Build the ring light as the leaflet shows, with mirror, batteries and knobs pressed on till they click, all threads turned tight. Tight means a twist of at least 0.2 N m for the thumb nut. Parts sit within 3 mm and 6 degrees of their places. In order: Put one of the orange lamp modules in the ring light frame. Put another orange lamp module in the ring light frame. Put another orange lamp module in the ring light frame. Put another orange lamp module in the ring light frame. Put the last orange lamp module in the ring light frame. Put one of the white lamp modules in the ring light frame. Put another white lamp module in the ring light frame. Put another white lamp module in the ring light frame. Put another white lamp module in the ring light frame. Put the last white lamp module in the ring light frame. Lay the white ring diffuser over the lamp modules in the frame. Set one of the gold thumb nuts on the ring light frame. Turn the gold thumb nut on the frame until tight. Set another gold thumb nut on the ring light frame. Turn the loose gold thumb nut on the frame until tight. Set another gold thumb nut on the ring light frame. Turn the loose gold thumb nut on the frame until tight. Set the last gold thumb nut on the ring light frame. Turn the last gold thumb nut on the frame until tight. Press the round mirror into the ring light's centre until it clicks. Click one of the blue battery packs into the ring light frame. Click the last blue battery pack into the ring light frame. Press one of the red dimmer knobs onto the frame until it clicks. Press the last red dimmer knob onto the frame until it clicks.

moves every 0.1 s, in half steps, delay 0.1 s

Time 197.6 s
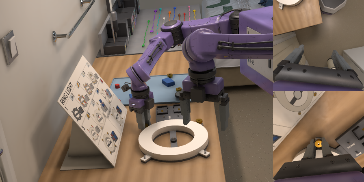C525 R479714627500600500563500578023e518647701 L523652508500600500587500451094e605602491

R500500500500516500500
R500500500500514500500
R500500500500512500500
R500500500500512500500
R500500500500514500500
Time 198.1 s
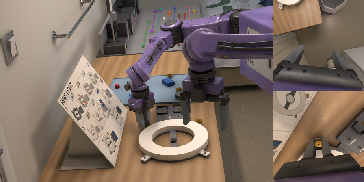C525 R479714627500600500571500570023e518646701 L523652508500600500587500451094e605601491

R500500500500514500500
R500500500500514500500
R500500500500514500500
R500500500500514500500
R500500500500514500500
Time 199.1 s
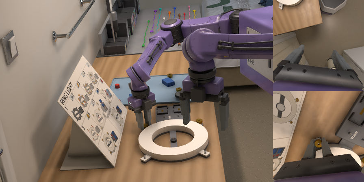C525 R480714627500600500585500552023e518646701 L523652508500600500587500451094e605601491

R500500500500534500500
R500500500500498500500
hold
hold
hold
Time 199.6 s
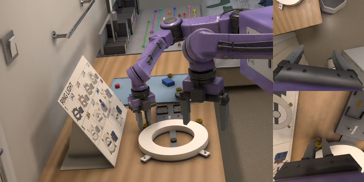C525 R480714627500600500590500543024e518644701 L523652508500600500587500451094e605601491

hold
R500500500500500500510
R500496500500500500508
R501478502
R506458511e505484515
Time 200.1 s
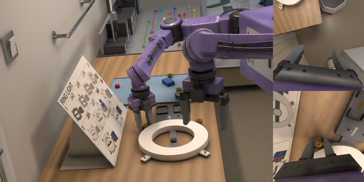C525 R480714627500600500590500544032e518644701 L523652508500600500587500451094e605601491

R522456543e522484548
R541468581500498500510e543488581
R555484611e566494607
R563494623500496500500
R566500626
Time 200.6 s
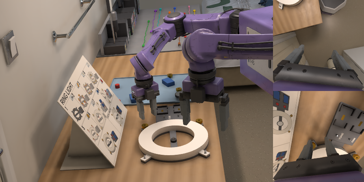C525 R485707638499600500589501545042e524641712 L523652508500600500587500451094e605601490

R566502626499496498500
R566502626
R566500628
R566500628502498499500
R566500626502496499500
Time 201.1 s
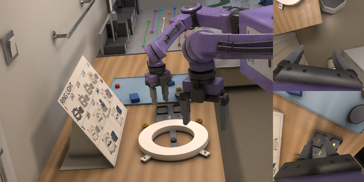C525 R498707665499600499588501547042e546639734 L523652508500600500587500451094e605601490

R566502626
R566502626501496497500
R563502625
R561504619
R551508599502498499500
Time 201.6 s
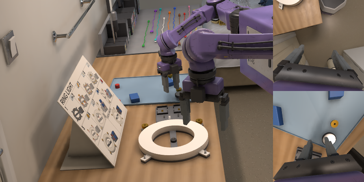C525 R512707692499600500587501549042e576637745 L523652508500600500587500451094e605601490

R539512576
R522516543
R509516520
R502514506
hold
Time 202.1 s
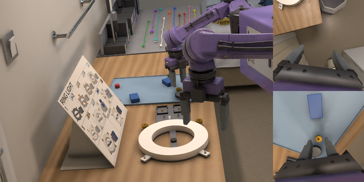C525 R520709706500600500587500550042e592636745 L523652508500600500587500451094e605601490

hold
hold
hold
R500512500
R500524500
R500532500
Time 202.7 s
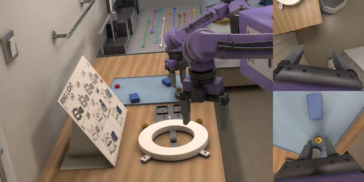C525 R520711707500600500587500550042e591636745 L523652508500600500587500451094e605601490

R500532500
R500522500
hold
hold
R500500500500500500475
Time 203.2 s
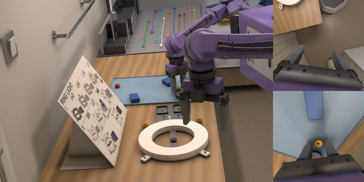C525 R520716707500600500587500550042e590636745 L523652508500600500587500451094e605601490

hold
hold
hold
R500496500
R500478500500498500491
R496456495
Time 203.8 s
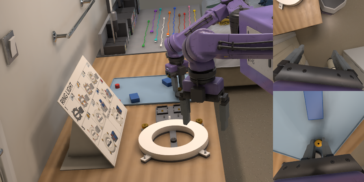C525 R520716707500600500587500550025e590636745 L523652508500600500587500451094e605601490

R484442469500494500500
R468440439500490500500
R453458408500486500500
R444478390500486500500
R439492383498486501500
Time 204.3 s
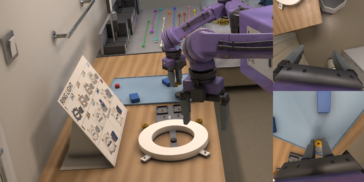C525 R514706696500600501583500555025e578637745 L523652508500600500587500451094e605601490

R438498379498488501500
R439498381498488501500
R440500381500486500500e369514446
R442500380500486500500
R447500376498486501500
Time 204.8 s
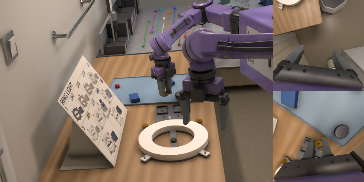C525 R502705673500600500578500562025e554638738 L523652508500600500587500451094e605601490

R457500373498486501500
R469500371499486503500
R487500370499486503500e412506411
R504500368499488503500e426510413
R525500370498488501500e433508408
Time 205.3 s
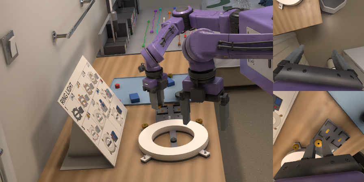C525 R494705646500600501571500570025e531640721 L523652508500600500587500451094e605601491

R541500373498486501500e442506412
R556500379500486500500e450506409
R564498385500486500500
R571498387500486500500
R571502389498486501500e467500399
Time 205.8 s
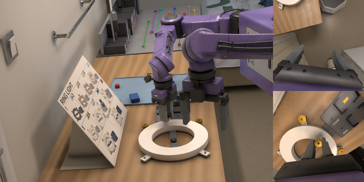C525 R503705619500600501564500577025e518641701 L523651508500600500587500451094e605601491

R571500387498486501500e473504395
R571500387497488499500e479502389
R573500388497486499500e486500385
R571498389500486500500e494500382
R570500391500486500500e501502386
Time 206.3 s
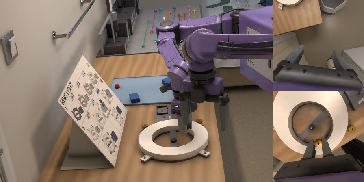C525 R518705595500600500556500583025e512641678 L523652508500600500587500451094e605601491

R567500396498488501500e509504390
R555506415498490501500e513510410
R540508437498492501500
R522514464
R510514484
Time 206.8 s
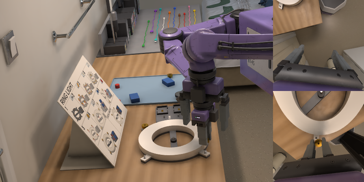C525 R531706575500600501548500588025e514642656 L523652508500600500587500451094e605601491

R503512495
R500508500
hold
hold
hold
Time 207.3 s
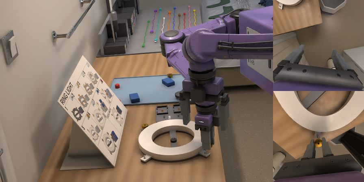C525 R533709573500600500548500588025e514643654 L523652508500600500587500451094e605601491

hold
R494500502
R490500503
R487500506
R487502506
R487504506
R489506506
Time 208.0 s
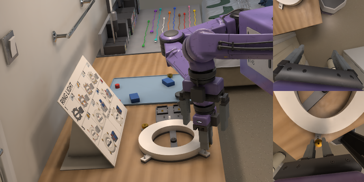C525 R531709574500600500548500588025e514643655 L523652508500600500587500451094e605601491

R495508504
R498510501
R500512500
R500514500
R500514500
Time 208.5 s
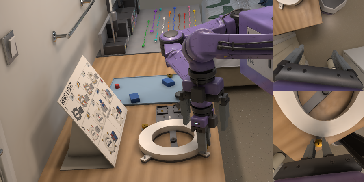C525 R529711574500600500548500588025e514644656 L523652508500600500587500451094e605601491

R500514500e501516504
R502518499
R500500500
hold
hold
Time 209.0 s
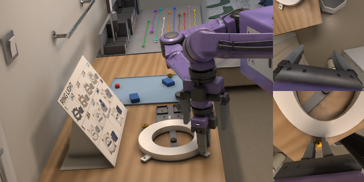C525 R529711574499600500548501588025e514645656 L524651508500600500587500451094e605601490

hold
hold
hold
hold
R502502499
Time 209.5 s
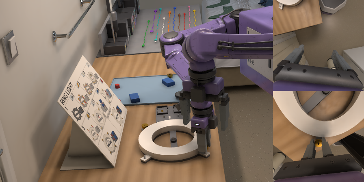C525 R529711574500600500548500588025e514645656 L523652508500600500587500451094e605601491

R502504499
hold
R501504502
R501504502
R501506502
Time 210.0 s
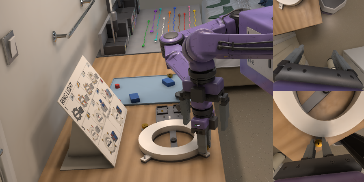C525 R530712574499600500548500588025e514645656 L523652508500600500587500451094e605601491

R500506500
R500506500
hold
R500504500
R500504500
